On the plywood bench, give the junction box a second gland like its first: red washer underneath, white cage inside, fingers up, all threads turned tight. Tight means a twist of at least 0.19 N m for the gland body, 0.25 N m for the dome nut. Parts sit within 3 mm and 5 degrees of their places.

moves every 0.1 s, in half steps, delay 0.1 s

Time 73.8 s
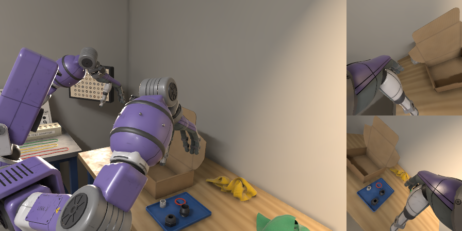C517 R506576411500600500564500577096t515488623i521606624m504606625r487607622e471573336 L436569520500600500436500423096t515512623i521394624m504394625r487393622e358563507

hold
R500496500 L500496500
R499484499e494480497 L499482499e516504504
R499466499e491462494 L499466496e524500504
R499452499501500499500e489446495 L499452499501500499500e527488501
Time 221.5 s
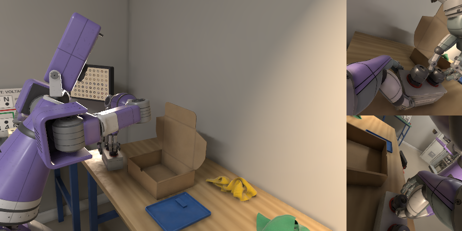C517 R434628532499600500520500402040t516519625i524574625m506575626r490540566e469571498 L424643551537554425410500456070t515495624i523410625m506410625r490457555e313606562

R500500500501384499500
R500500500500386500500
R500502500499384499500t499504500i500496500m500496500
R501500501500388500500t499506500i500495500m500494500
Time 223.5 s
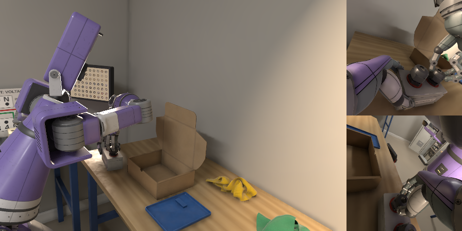C517 R434628532500600500476500403030t515524624i524569625m505569625r490542557e470570496 L424643551537554425410500456070t515495624i524410625m506410625r490457555e313606562

R503500500500614500500r499501499
R500500500500616500500t503518496i498491498m501491497
R500500500500616500500t503520495i499490498m501490497
R501500499500614500500t503522494i498488497m500489496
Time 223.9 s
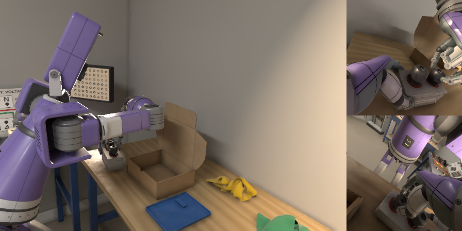C517 R434628532500600500413500451030t515524624i524569625m506569625r489543556e483572484 L424643551537554425410500456070t515495624i524410625m506410625r490457555e313606561

R501500499500614500500e549470414
R500500500500610500500 Le500504497
R499500499501596501500t502516496i499492498m500492497
R499500499501562501500t500505499i500498499m500498499e509448462
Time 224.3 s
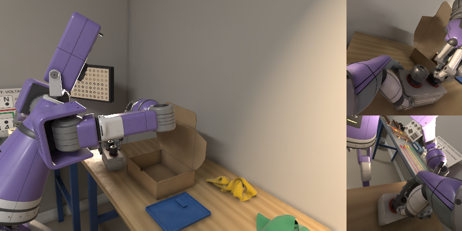C517 R434628532500600499404500528030t515524624i524569625m506569625r489543556e493567467 L424643551537554425410500456070t515495624i524410625m506410625r490457555e313607561

R499500499500530500500t500499500i500501500m500501500
R499500501500510500500t501499500i500501500m500502500
Rt501498500i500502500m500502500
Rt501498500i500503500m500503500
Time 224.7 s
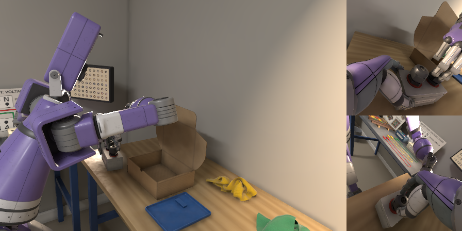C517 R434628532500600500412500548034t515522624i524570625m506571625r489543556e494559462 L424643551537554425410500456070t515495624i524410625m506410625r490457555e313607561

Rt501497500i500504500m500503500
R500500500500490500500m500503500
R500500500499452499500t500494500i500506500m500506500r500498505
R501500501499412499500r500499505
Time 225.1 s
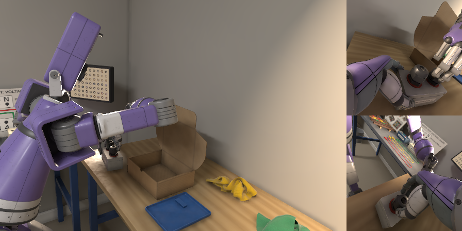C517 R434628532500600500410500543041t516519624i524574625m506575625r489543556e494560463 L424643551537554425410500456070t515495624i524410625m506410625r490457555e313607561

R500500500500390500500m501504500r501499505
R499500501501388501500r501499505
R499500501500388500500r500499505
R500500500499388499500i499501500
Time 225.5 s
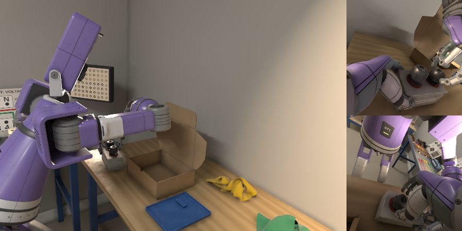C517 R434628532500600501405500470050t515514624i524579625m507579625r490540564e489570475 L424643551537554425410500456070t515495624i524410625m506410625r490457555e313607561

R500500500499386499500
R500500500499388499500
R497500500501388499500
R500500500501390499500
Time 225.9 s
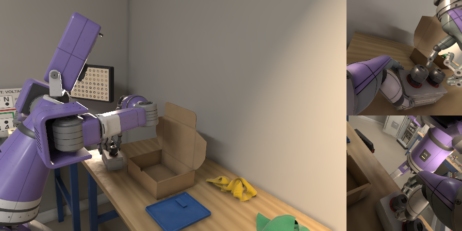C517 R434628532499600500456500410051t515514624i523579625m507580625r490540566e476571491 L424643551537554425410500456070t515495624i524410625m506410625r490457555e313607561

R500500500500390497500
R500500500500390497500e461480529
R500500500500388497500
R500500500500388500500
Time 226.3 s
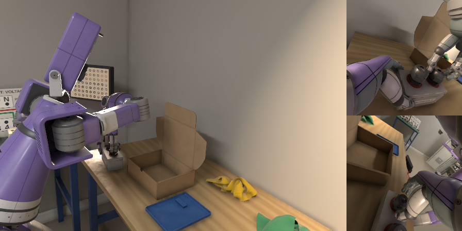C517 R434628532500600500533500406051t515514624i523579625m507580625r490540566e467569499 L424643551537554425410500456070t515495624i524410625m506410625r490457555e313607561

R500500500500390500500
R500500500500388500500e506470491
R500500500500390500500
R500502500500402500500t500501500m500499500e525492480
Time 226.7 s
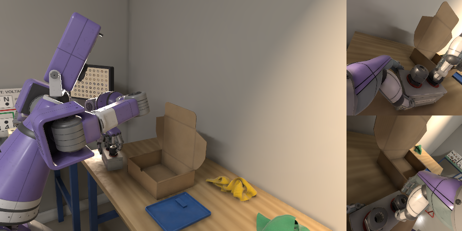C517 R434628532500600500591500458051t515514624i523579625m507580625r490540566e466564499 L424643551537554425410500456070t515495624i524410625m506410625r490457555e313607561

R500510500500438500500t500506500i500498500m500497500r500500499
R500514500500476500500t500501500i501500500m499500500r501500500e510518496
R500516500i500499500m499500500
R500512500m500501500r500500501
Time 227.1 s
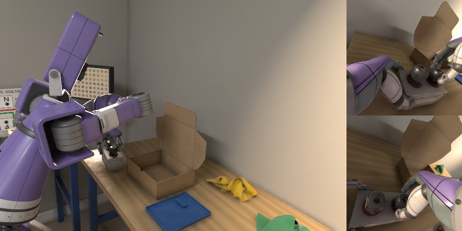C517 R434630532500600500600500494047t515517624i524579625m506578625r490540565e470564496 L424643551537554425410500456070t515495624i524410625m506410625r490457555e313607561

R500506500
hold
R500502500
Rt500503500i500497500m500497500
Rt500505500i500495500m500495500
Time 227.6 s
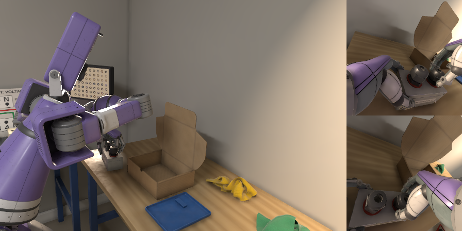C517 R434631532500600500600500494048t515515624i523578625m506579625r490540566e470565496 L424643551537554425410500456070t515495624i524410625m506410625r490457555e313607561

Rt500505500m500495500
Rt500504500i500495500m500495500
Rt500504500i500495500m500495500
Rt500504500i500495500m500495500
Rt500501500i500499500m500499500
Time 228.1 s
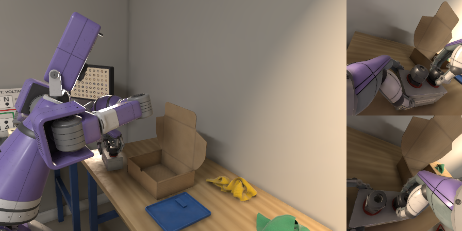C517 R434631532500600500600500494036t515521625i523571626m506572626r490540566e470565496 L424643551537554425410500456070t515495624i524410625m506410625r490457555e313607561

Rt501516496i499493498m500493497r500500498
Rt503530490i499486496m499486494r500500497
Rt504537486i498482495m499482493r500500497
R500498500500506500500r500500497
R500498500500526500500t504536486i498480494m499481493r500500497 Li498516500m501516498
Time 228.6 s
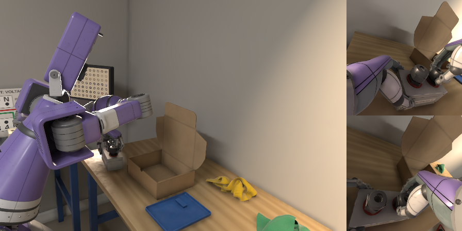C517 R434631532500600500600500494032t515524624i523571625m506571625r490540563e470565496 L424643551537554425410500456070t515495624i524410625m506410625r490457555e313607561

R500500500500548500500r500500497
R500500500500560500500r500501497
R500498500500556500500
R500498500500534500500r500501497e490502507
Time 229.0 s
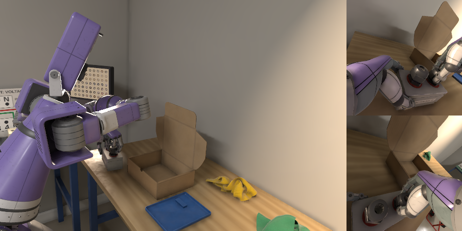C517 R434631532500600500592500461032t515524624i524570625m505571625r490541559e468568498 L424643551537554425410500456070t515495624i523410625m507410625r490457555e313607561

hold
R500500500500502500500
Rr500501499
R500498500500508500500
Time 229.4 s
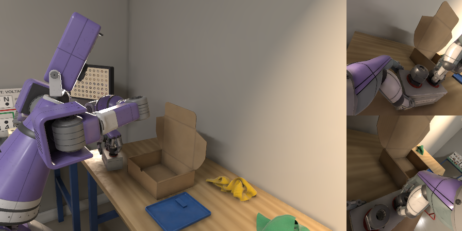C517 R434631532500600500588500452032t515524624i524570625m505571625r490542557e467568499 L424643551537554425410500456070t515495624i523410625m507410625r490457555e313607561

R500498500500538500500e493500504
R500500500500570500500
R500500500500588500500
R500500500500590500500
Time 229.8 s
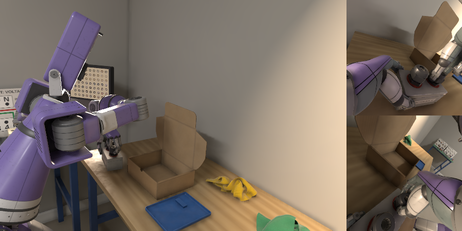C517 R434631532500600500567500426032t514524624i524570625m505571625r490543556e466569500 L424643551537554425410500456070t515495624i523410625m507410625r490457555e313607561

R500500500500590500500e511516494
R500498500500580500500
R500498500500550500500
R499500501500520500500t512537486i497483495m499479492
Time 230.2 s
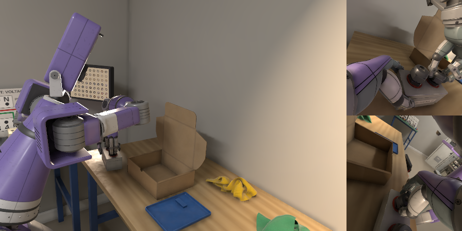C517 R434631532500600500515500401031t508524624i524568625m506572626r490543556e468573499 L424643551537554424410500457070t514495624i524410625m507410625r490457555e313607562

Lt505470497m499517498
Rt515537486
R500500500501508501500
R500500500503536500500
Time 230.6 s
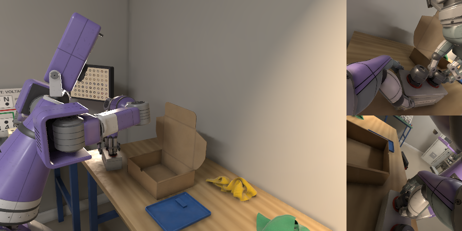C517 R434631532500600499511499401031t509524624i523569625m506572626r490543556e468573498 L424643552536554424410500457070t514495624i524410625m507410625r490457555e313607562

R500500500501566499500t515537485i498482494m499478491
R500500503500582500500
R500500503500584500500t517537485
R500498503501584501500
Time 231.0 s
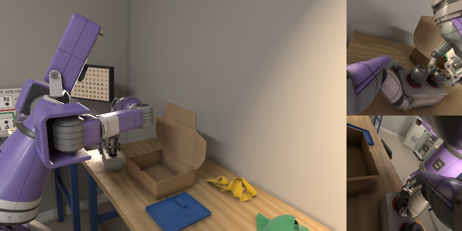C517 R434631531500600499468500405031t507525623i525568625m508573626r490543556e472575495 L424643552536554424410500457070t514495624i524410625m507410625r490457555e313607562

R500498503501576501500t521537485m498476490
R503498500500552500500i495482494m499481492
Rt523536485i495481494m499482493
hold
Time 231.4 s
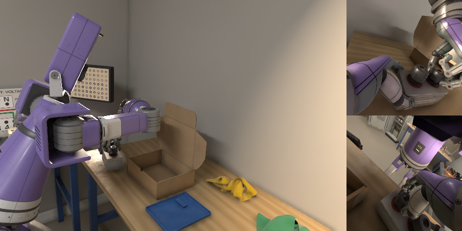C517 R434631531500600499433499426028t505526623i526568625m506569625r490543556e479577489 L424643551536554424410500457070t515495624i523410626m507410625r490457555e313607562

hold
Rt518526492i496486496m500487495
Rt506508499i498496499m500496499
Rt500499500i500501500m500501500
Rt501499500i500501500
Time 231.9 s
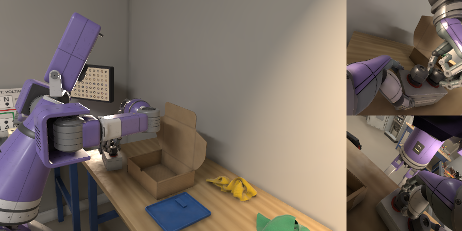C517 R434631531500600499433499426028t504526623i526568625m506570625r490543556e479577488 L424643551536554424410500457070t515495624i524410626m507410625r490457555e313607562

Rt502498500i500502500m500501500
Rt502498500i499502500m500502500
Rt504492501i499506500m500506500r500499502
Rt508490501i499508500m500509500r500499505
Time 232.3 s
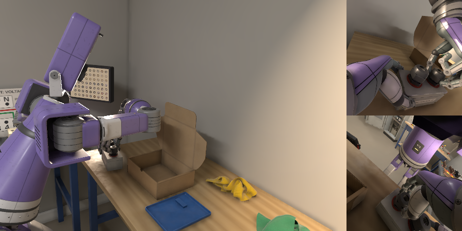C517 R434631532500600499431500427034t504523623i527572625m506572625r490543556e480576488 L424643551537554425410500456070t515495624i523410626m506410625r490457555e313607561

Rt508494501i498507500m500505500r500499505
Rt506499501i498501500m501500500r500499506
R500500500i499498500m500497500r500499505
R500494500m500498500
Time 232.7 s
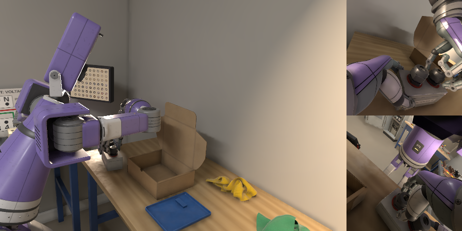C517 R434631532500600500431500427049t513515624i524579625m506579625r490541562e480576488 L424643551537554425410501456070t515495624i523410626m507410625r490457555e312607561

R500484500t501501500
R500472500i499499500r500500501
R500460500t501497500i499503500m500504500
R500448500t500493500i500507500m500507500
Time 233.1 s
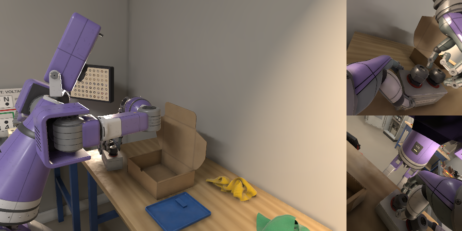C517 R434628532500600500431500427046t515516625i524577625m506577625r490540566e480575488 L424643551537554425410501456070t515495624i523410626m507410625r490457555e312607561

R500440500
R500440500t500496500i500504500
R500446500
R500458500
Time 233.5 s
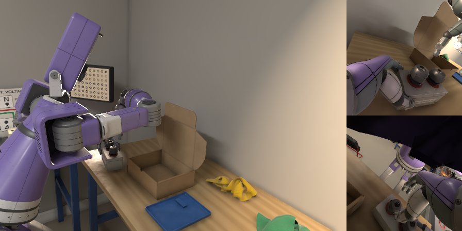C517 R434616532500600500431500427059t515510625i524584625m506584625r490540566e480569488 L424643551537554425410501456070t515495624i523410626m507410625r490457555e312607561

R500474500
R501488501
hold
R500500500
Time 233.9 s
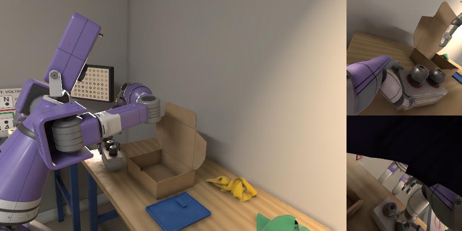C517 R434610532500600500431500427060t515509625i524584625m506584625r490540566e479565488 L424643551537554425410501456070t515495624i523410626m507410625r490457555e312607561

hold
L501498504t504464495i499518500m499519497
L506488514t504460493i499520499m499521496
L515482531t504459493
L529482556500498500500i499521499
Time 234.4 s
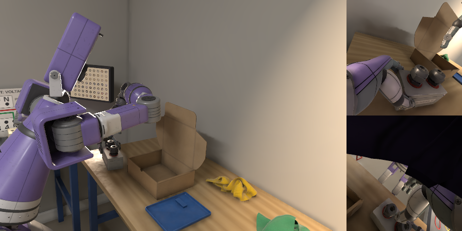C517 R434610532500600500431500427060t515509625i524584625m506584625r490540566e479565488 L425642553537554425410500456070t515495624i523410626m506411625r490457555e313607562

L541488578500494500500
L551492591500492500500
L557496591500490500500
L561498584500490500500
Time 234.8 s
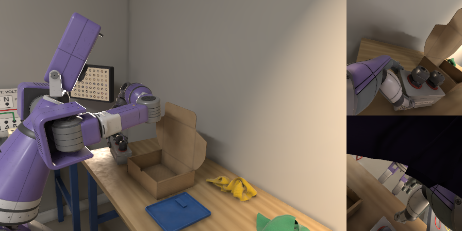C517 R434610532500600500431500427060t515509625i524584625m506584625r490540566e479565488 L434640569539554426412500453070t514496624i523411626m506411625r490457555e322611567

L567498584500490500500
L571498579500490500500
L575496575501490499500
L580496566501490499500
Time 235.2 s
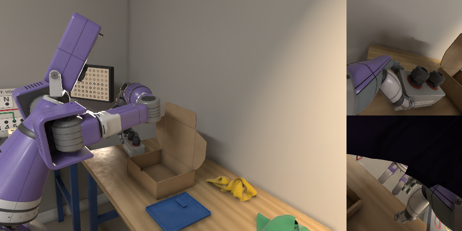C517 R434610532500600500431500427060t515509625i524584625m506584625r490540566e479565488 L448640586544554428415499448070t514496624i523411626m506411625r490457555e339617571

L586496561500490500500
L591498549500490500500
L598498539
L601498519
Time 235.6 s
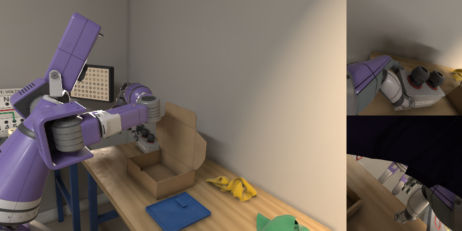C517 R434610532500600500431500427060t515509625i524584625m506584625r490540566e479565488 L466640598548554431418499443070t514496624i523411626m506411625r490457555e360619574

L603496502501496499500
L600498480
L594498460e573488485
L578500448e552494484
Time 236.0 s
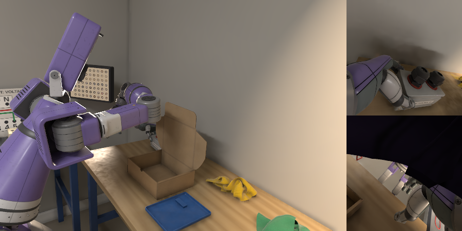C517 R434610532500600500431500427060t515509625i524584625m506584625r490540566e479565488 L487640597549554431418500442070t514496624i523411626m506411625r490457555e381617573

L560504447e532502484
L537514455e520510486
L521514473e511510488
L508512489
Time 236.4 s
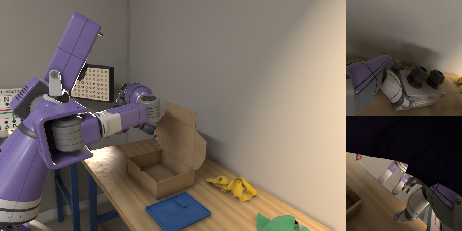C517 R434610532500600500431500427060t515509625i524584625m506584625r490540566e479565488 L498642587549554432419500442070t515496624i523411626m506411625r490457555e389617570

L503506494
hold
hold
Lt505461494i499519499m500519497
L500500500t502480499i499509500m500509499
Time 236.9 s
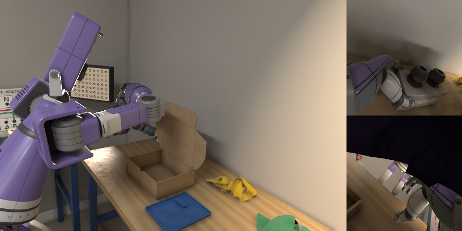C517 R434610532500600500431500427060t515509625i524584625m506584625r490540566e479565488 L499643586549554432419501442070t515496624i524411626m506411625r490457555e390618569

Lt499500500i500499500m499500500
L500500500t500501500m500499500
Lt500501500i500499500m500499500
Lt500501500i500498500m500498500
Lt500502500i500497500m500497500
Lt501509500i500491500m500492500r500502504
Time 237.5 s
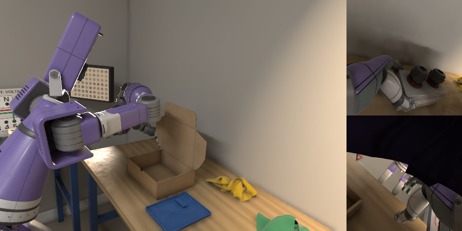C517 R434610532500600500431500427060t515509625i524584625m506584625r490540566e479565488 L499643586549554432419500441076t515499624i523408626m506408625r490457555e390618569

Lt501511499i500490500m500489500r500501505
Li500495500r500501506
Lt500503500i500498500r500501506
Li500499500
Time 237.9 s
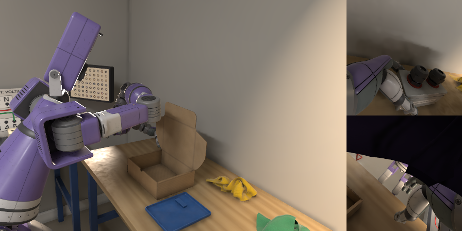C517 R434610532500600500431500427060t515509625i524584625m506584625r490540566e479565488 L499643586549554432419500442096t515510623i524398626m506397625r490458562e390618569

Lr500501503
L499498504
L496494507
L489484514
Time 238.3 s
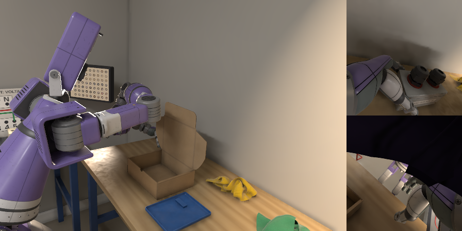C517 R434610532500600500431500427060t515509625i524584625m506584625r490540566e479565488 L499643587549554432419500441096t515510624i524397625m506397625r490460565e390618569

L483474520
L479466530
L475460534
L472458537
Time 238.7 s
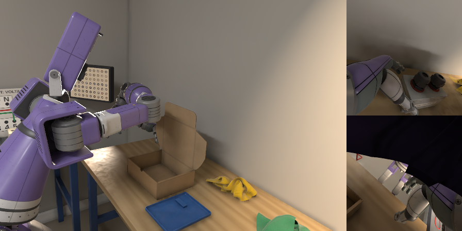C517 R434610532500600500431500427060t515509625i524584625m506584625r490540566e479565488 L495637591549554432419500441096t515510624i524397625m506397625r490460566e388616571

L474460536
L481468529
L485476521
L490486513
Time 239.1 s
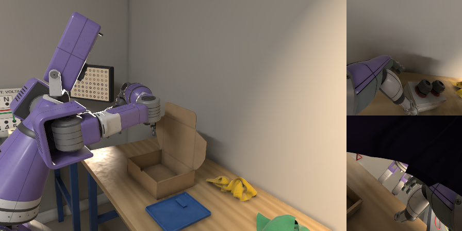C517 R434610532500600500431500427060t515509625i524584625m506584625r490540566e479565488 L490630598549554432419500441096t515510624i524397625m506397625r490460566e386612575

hold
hold
hold
hold
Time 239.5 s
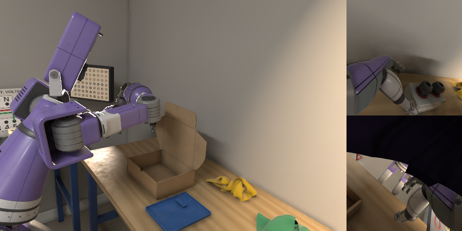C517 R434610532500600500431500427060t515509625i524584625m506584625r490540566e479565488 L489628599549554432419500441096t515510624i524397625m506397625r490460566e385611576

hold
hold
hold
hold
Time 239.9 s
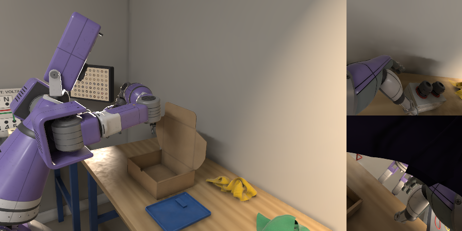C517 R434610532500600500431500427060t515509625i524584625m506584625r490540566e479565488 L489629599549554432419500441096t515510624i524397625m506397625r490460566e385611576

hold
hold
hold
hold
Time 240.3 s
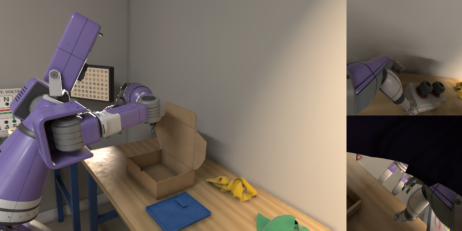C517 R434610532500600500431500427060t515509625i524584625m506584625r490540566e479565488 L489629599549554432419500441096t515510624i524397625m506397625r490460566e385611576

done
